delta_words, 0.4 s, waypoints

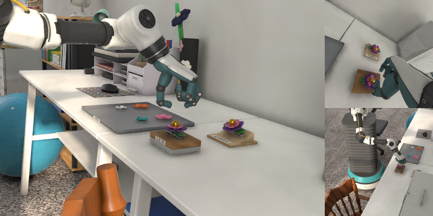R 46 197 886, 0 100 0, 99 0 15, 16, tips 17 25 107, 17 70 108, 6 43 72, -10 40 62, -22 39 56. Base. Camera 291, 1 22 98, 100 -5 0

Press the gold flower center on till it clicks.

R left 1 up 60 away 35 tipaway 0 open 2t500499500i500500500m500500502r500500503l501500503 B500500500
